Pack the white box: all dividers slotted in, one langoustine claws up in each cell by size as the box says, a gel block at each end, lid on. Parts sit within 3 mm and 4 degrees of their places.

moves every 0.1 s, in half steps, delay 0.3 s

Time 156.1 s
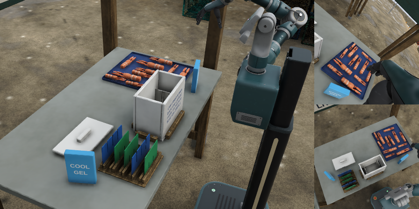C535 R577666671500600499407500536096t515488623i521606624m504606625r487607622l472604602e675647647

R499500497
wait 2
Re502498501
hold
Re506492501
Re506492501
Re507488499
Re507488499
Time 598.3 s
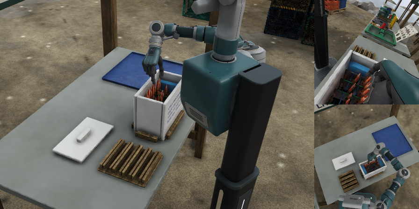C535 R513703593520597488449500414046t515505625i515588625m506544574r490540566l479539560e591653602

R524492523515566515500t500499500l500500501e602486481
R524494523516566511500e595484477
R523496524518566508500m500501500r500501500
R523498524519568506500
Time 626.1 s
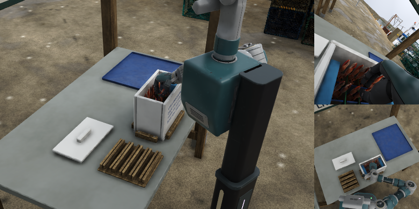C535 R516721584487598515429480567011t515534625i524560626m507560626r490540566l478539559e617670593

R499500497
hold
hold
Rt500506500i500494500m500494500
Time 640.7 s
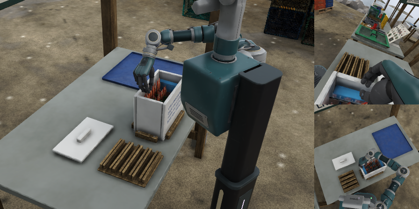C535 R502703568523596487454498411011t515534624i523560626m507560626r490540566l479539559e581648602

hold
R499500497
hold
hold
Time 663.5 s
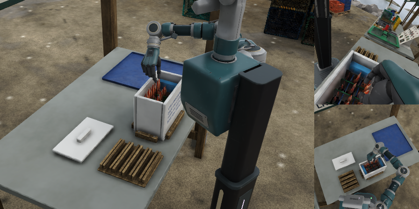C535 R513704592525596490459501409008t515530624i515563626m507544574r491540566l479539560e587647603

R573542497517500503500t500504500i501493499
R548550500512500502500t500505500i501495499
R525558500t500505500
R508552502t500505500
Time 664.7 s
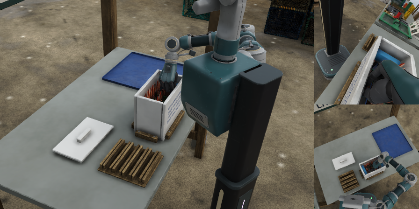C535 R533722593522597505460514410000t515540624i517551626m507544571r491540563l478539557e605651601

R499508497501498503500l501500499
R501514498500498504500
R502520501499498506500t500504499
R502522501499500506500
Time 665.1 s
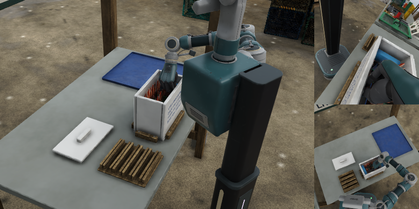C535 R532723593521598505460513409000t515540624i517551625m507544568r490541561l479540555e605651601

R502520501498500503500
R500514500499500502500
R500506500
R500502500i501497499
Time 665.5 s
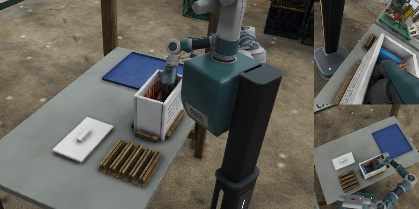C535 R533727594518598504460511409000t515539625i517550625m507544568r490541561l479540555e606654601

R502500501
Rt500504498
R502498501t500503499i500499500m500500501l500500501
R503496502t500503499r500500501l500499501
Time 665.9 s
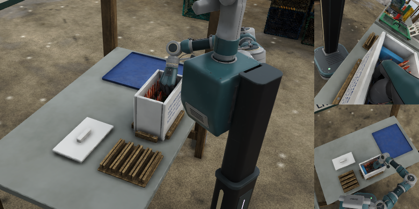C535 R533728594518598504460511409000t515540624i518550625m507544568r490541561l479540555e606654601

R503494504t500504499i500497499
Rr501500500l501500500
R500496500t500503499m500500499r500500499
hold
Rt500502499l500500499
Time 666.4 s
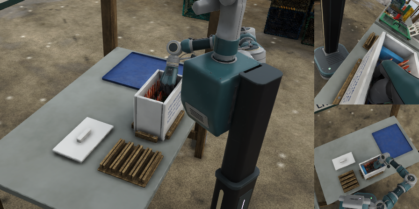C535 R533727595518598504460511409000t515541624i517552626m507544569r490541562l479540556e607654601

Ri501496499
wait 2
R498488495t500502499
R496472491i500497499e501482503
R490448490498500499500
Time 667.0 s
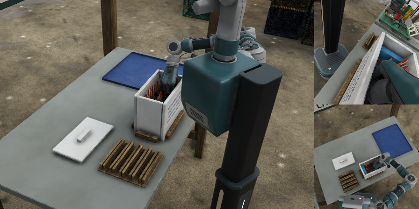C535 R533727595518598504460511409000t515541624i518552626m507544568r490541561l479540555e607654601

R481434489497500498500i500498499
R457432492491500495500
R434438491488500493500
R419444489484500491500t500504499
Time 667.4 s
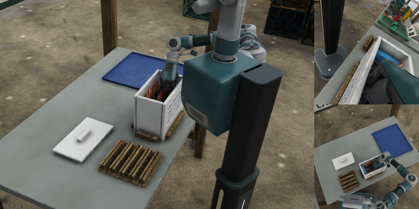C535 R531718594518598503460510409000t514539624i518550625m507544568r490541561l479540555e606650601

R421448490484500491500
R439460491488500493500i500501500l500500501e429490499
R460472494491500495500t500504498m500500501
R482486495r500500501
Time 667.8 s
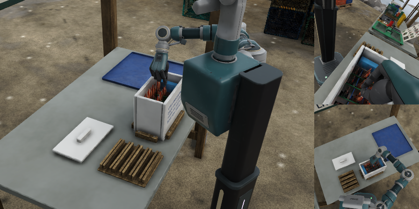C535 R517707592524597493460503408000t514538624i518549625m507544568r490541561l479540555e590648603

hold
Rl501500500
Rm500500499r500501499
R499500497t501504499l501500499
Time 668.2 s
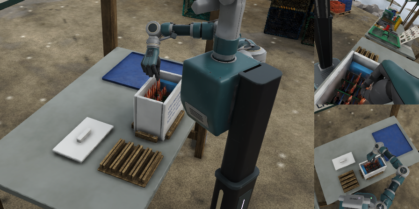C535 R512703592526596489460500408000t514538624i518549625m507544569r490541562l478540556e584647602

Rt501500500i500505501
Rt500484502i498522504m500500502r500500502l500500502
Rt500466501i498542503m500500505r500498503l500499504
Rt500464499i498540500m500500505r500498504l500499504
Rt500477498r500499503l500500502
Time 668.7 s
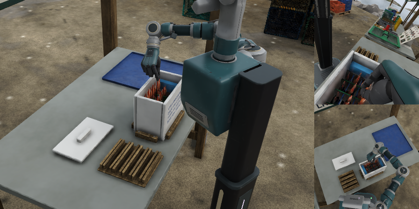C535 R512703592526596489460500408000t515534624i518554626m507544569r490541561l479540556e584647602

Ri500508497l500500501
Rt500498500r500501501
hold
Rt500501500
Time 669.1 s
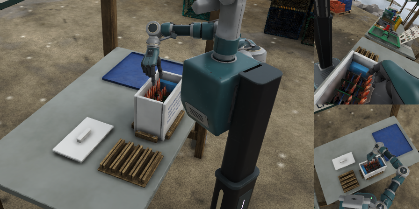C535 R512703592526596489460500408053t514500624i516593626m507544574r490540566l478539559e584647602

Ri499499500
R504500497498500503500
R512500495495502509500
R526502494490504517500t501501501i500499500
R543504492484504528500
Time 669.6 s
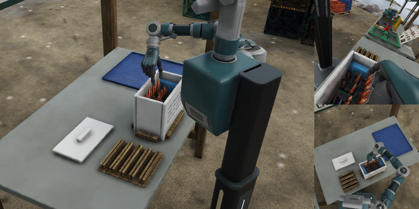C535 R512703592525596489460500408052t514501624i515593625m507544574r490540566l478539560e584647602

R555508492480504537500
R562512491475506541500
R553524491479504534500e583530482
R534544492485502523500e547528485
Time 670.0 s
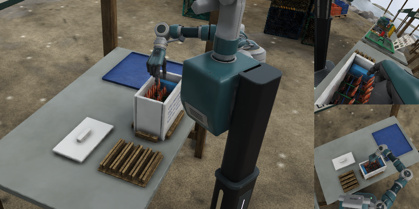C535 R519704590508597479459484410051t515502625i515592625m507544574r490540566l478539560e599651602

R515552494491502511500e517524491
R502546497
R499528497500500500500
R499512497
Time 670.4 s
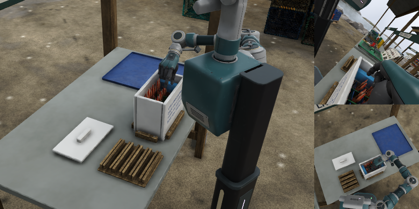C535 R526712589490594467462466414051t515502625i515592625m507544574r490540566l478539560e611657599

hold
hold
hold
hold
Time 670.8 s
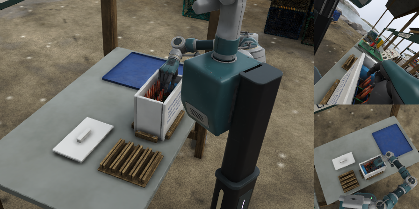C535 R526716589489594467462466414051t515502625i515592625m507544574r490540566l478539560e610659599

R499508497
R501518498
R501534498
R500542500
R500544500
R500536500
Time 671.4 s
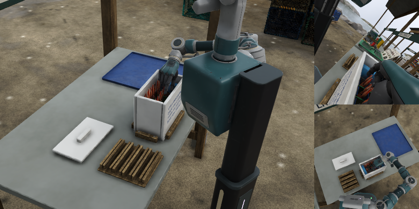C535 R526719589490594467462466414051t515502625i515592625m507544574r490540566l478539560e609660598

R499526497
R499518497502500501500
R498508495
R499502493
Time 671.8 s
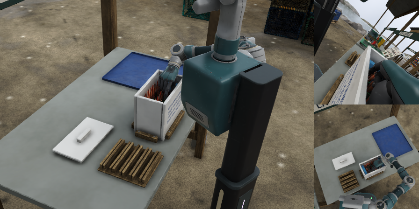C535 R526727589490594467462466414051t515502625i515592625m507544574r490540566l478539560e608664598

R498498492
R499500493
R498500495
R498500495
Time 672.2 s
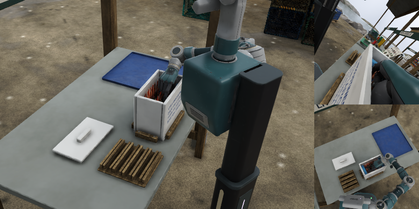C535 R526728589489594468462466414051t515502625i515592625m507544574r490540566l478539560e608665597

R498498495
hold
hold
hold
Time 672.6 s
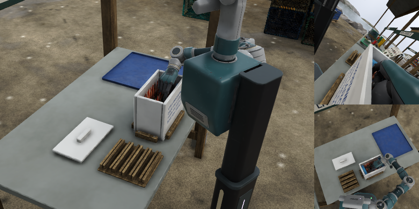C535 R526728588489594468462466414051t515502625i515592625m507544574r490540566l478539560e608665597

R502486501e497488505
R501472503
R502450501
R500434496
R499418493501498498500
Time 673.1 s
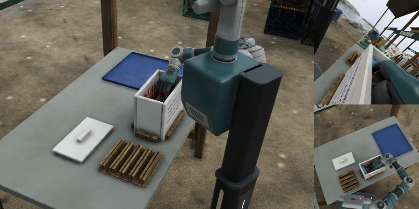C535 R526726589489594468462466414051t515502625i515592625m507544574r490540566l478539560e608663598

R490414492503498495500
R467428489511498481500e463460516
R441450487521496466500e419458521
R425472486526494457500e388460520
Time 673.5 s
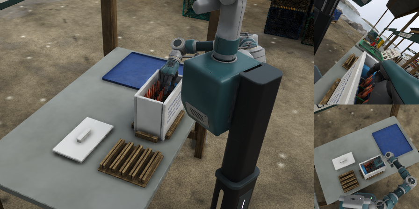C535 R526713588490594468462467414051t515502625i515592625m507544574r490540566l478539560e610657599

R429486488525496459500e386466512
R448492491519498470500
R469492494513498480500
R489496496
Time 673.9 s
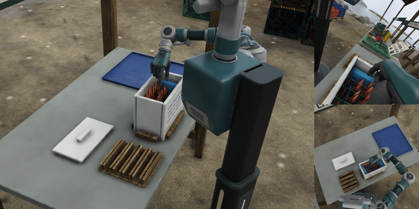C535 R515704587513597481460488409051t515502625i515592625m507544574r490540566l478539560e591649603

hold
R499500497500500500500
hold
hold
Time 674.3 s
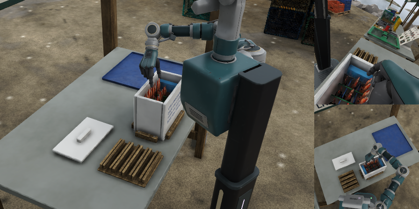C535 R510703587525596489460500408051t515502625i515592625m507544574r490540566l478539560e584647602

hold
R501500494500508500500i500498500
R501498489502516501500
R501498482501532503500t500503500i500496500m500500498r500500498l501500498
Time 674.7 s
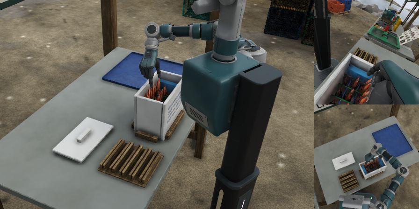C535 R510703587525596489460500408051t515502625i515592625m507544574r490540566l478539560e583647602

R499496477503546504500i500499500m500500501r499500500l501500500
R499496472503556504500i500497500m499500500r499500500e564492501
R498494471504558505500t500499500i500501500m500500501r500500501l500500501
R496496470504558505500t500501500i500498500
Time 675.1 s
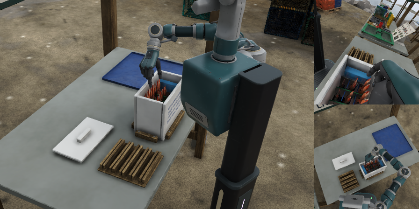C535 R510703584521597485442500418047t515504625i515588625m507544573r490540565l479539559e591648603

R497498469505560503500t500501500i500501500
R499498469503560502500
R499500469503560502500e547476494
R499502469503560502500
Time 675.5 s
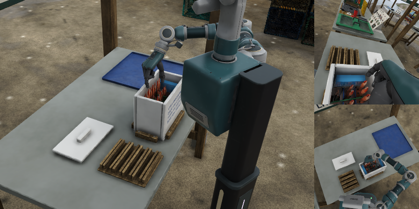C535 R509702578511598482412501452046t515505625i515588625m507544574r490540566l479539560e603645602

R497504469506560501500
R497506469506560501500
R497508469504560500500
R497506469504558500500
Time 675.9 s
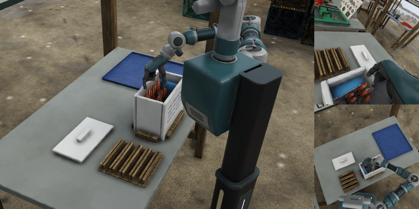C535 R508703573503598482401500486046t515505625i515589625m507544574r490540566l479539560e610640601

R497506473505554498500
R496504479504542500500
R496502486502528501500
R498500492502514501500
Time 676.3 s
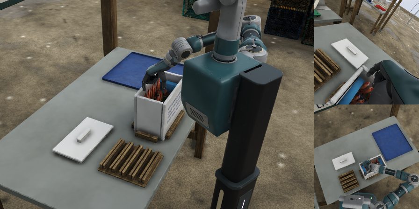C535 R508704567496599486403500525046t515505625i515589625m507544574r490540566l479539560e608642602

R499500497501506498500
hold
R499500497500500500500
hold
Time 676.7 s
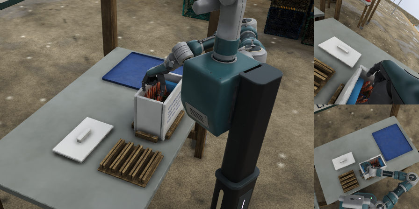C535 R507704566495599487407500538046t515505625i515589625m507544574r490540566l479539560e606644602

hold
Rt500499500i501501500m500500498r500500499l500500499
hold
Rr500500499l500500499
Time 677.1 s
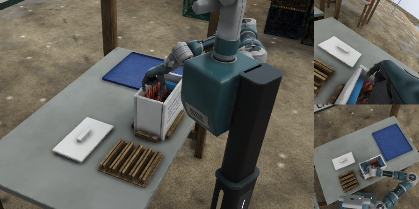C535 R507704566494599487407500538047t515504625i516589626m507544572r490540565l478539559e606644602

Ri501501500m500500498r500500499l500500499
Rr500500499
Ri501501500r500500499l500500499
Ri501501500m500500499r500500499
Rm500500499
Ri501500500m500500499r500500499l501500499
Ri501500500
Ri501500500m500499499
Ri501500500r500500499
Ri501500500
Ri501500500m500500499r500499499
Ri501500500
Ri501500500m500500499l500499499
Ri501500500m500499499r500500499
Ri501500500
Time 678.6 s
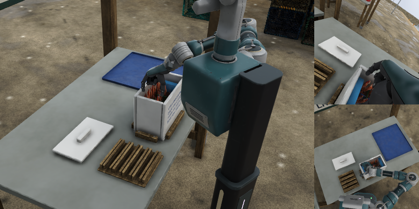C535 R507704566494599487407500538047t515504625i520590626m507543568r490539562l479539556e606644602

hold
Rm500499499r500500499l501500499
hold
hold
Rm500500499r500499499
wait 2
R500504496497504501500i500499500m499499498r499499499
R502510497495510502500
R503520495492518502500
R503528495489522503500r500500499
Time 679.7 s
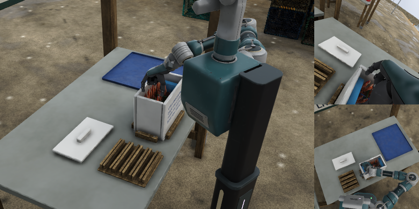C535 R507704566494599487407500538047t515504625i521590626m507542565r491538560l479538555e606645602

R503542495488520505500
R502548497491516504500
R502544497496510503500
R500532496e499514497
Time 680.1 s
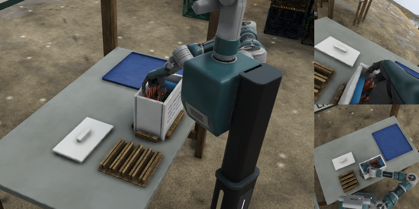C535 R508710565490598480413501550046t515504625i521589626m506541564r490538559l479538555e607650601

R499524497
R499520497
R499516497
R502516497t498501500
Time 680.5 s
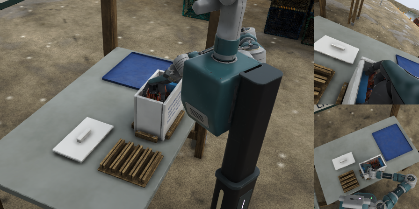C535 R508717565488597479416501554046t515504625i521589626m506541564r490538559l479538555e607654600

R506516494t496502499
R509516491t494504499
R513516489502498501500t493505499
R513516489502496501500t493503499i501498499
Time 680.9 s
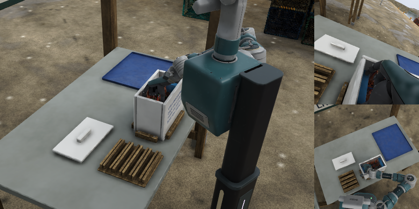C535 R508718565488597479415501553047t517503625i521589626m506541564r490538559l479538555e607655600

R509516489502492501500t493499500
R506516490501488503500t493495500i501500500
R506516490501486503500t495490500i499501501
R505516491501486503500t499486500
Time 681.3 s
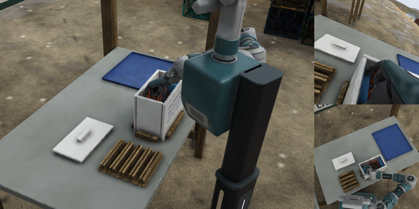C535 R509718564489597478414502551041t514509624i522588625m506541564r490538559l479538555e608654600

R504518493501490498500t501481498
R503518495499494497500t502482498
R507510492499498497500t502487498
R508500493t503493498i500502499
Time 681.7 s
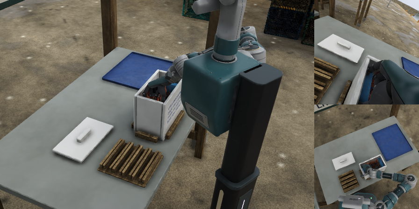C535 R508718563491597477410502544044t514506625i521589626m506541564r490538559l479538555e607653601

R507482492t504494498i500504499
R501462494500502500500
R499444497501506503500i500501500e503468504
R499440502503506502500t501492499i500498501
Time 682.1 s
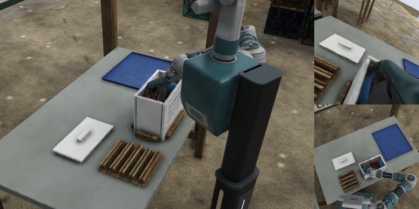C535 R508717563493597477410503543046t517505625i521590625m506541564r490538559l479538555e608652601

R495448504513494498500
R492464507521480496500t497498499
R494480503516482495500t489501499
R497492501508492498500t486502499
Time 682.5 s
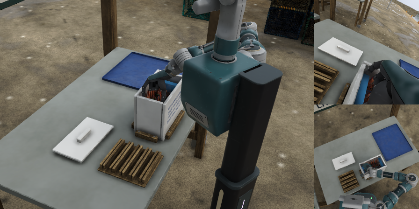C535 R508708564491597479411501546053t519497624i521591625m506541564r490538559l479538555e607646601

Rt489502499
hold
hold
Rt506501501
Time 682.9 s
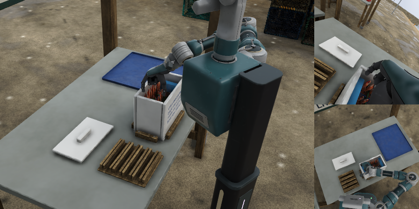C535 R507704566495599487407500537052t507498623i521590626m506541564r490538559l479538555e606643602

Rt509503502
Rt509505502
hold
Rt503503500
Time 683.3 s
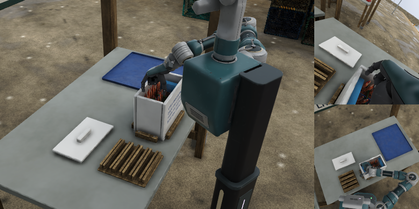C535 R507704566494599487407500537050t509500624i521590626m506541564r490538559l479538555e605643602

hold
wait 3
R501510498500506500500
R503524502501512503500
R505544503501516503500
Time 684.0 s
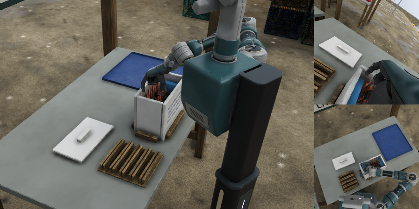C535 R507704566494599487407500537046t515504624i521590626m506541564r490538559l479538555e605643602

R505556503501516503500
R504552500502510501500
R501540498
R499528497
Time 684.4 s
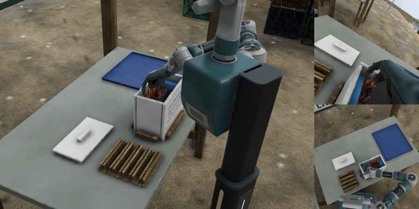C535 R508712566492599488411498545046t515504624i521590626m506541564r490538559l479538555e606649601

R499522497e497506498
R499514497
R501516498500502500500
R506516497t501502501
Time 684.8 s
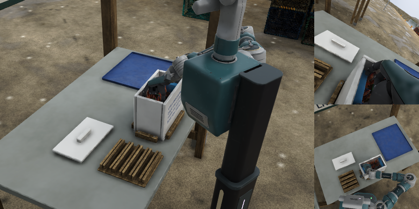C535 R508718567491599489412498547046t515504624i521590626m506541564r490538559l479538555e605653601

R512516495t501503501
R514516492502498501500t502503501
R513516489501496503500
R509516489501492503500t501498501
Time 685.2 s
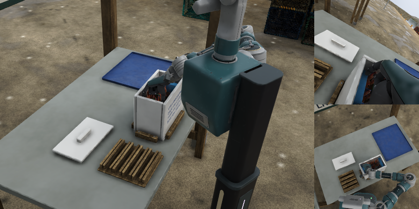C535 R509718566492599488412499547045t515505624i521590626m506541564r490538559l479538555e605652601

R506516490501488503500t501495500
R503516490501486503500t500490499
R503518490501488503500
R502518492500492500500t501492499
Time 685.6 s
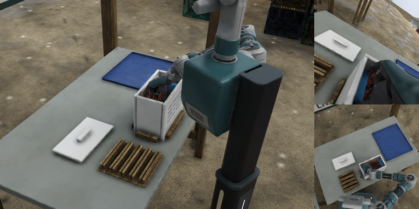C535 R510718565493599488410499543042t515508625i521590626m506541564r490538559l479538555e606652601

R504518493499494497500t501494499
R504510493
R506498494500500500500t502493500i500498500
R503480495t503491500i500497500
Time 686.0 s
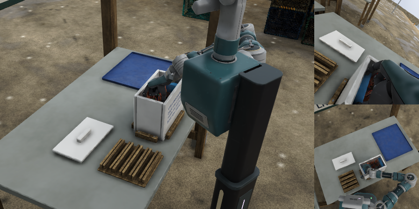C535 R509718565496599487407501536044t516506624i521591625m506541564r490538559l479538555e605650601

R500460496501502503500t503490499i500497499
R497444498502506505500i500499500e508472502
R496438500502506505500t502495499i500501500e503464502
R493450501502502501500t500501500e503470504
